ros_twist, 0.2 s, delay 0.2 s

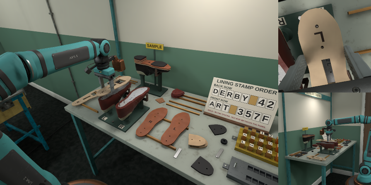R 518 -31 184, 0 0 -100, 25 97 0, 66. Camera -123 -499 611, 78 34 -52, 36 -93 -7

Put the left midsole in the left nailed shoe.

twist: {linear: {x: 0.001, y: 0.000, z: -0.027}, angular: {x: 0.00, y: 0.00, z: 0.00}}
gripper: {position: 0.054}
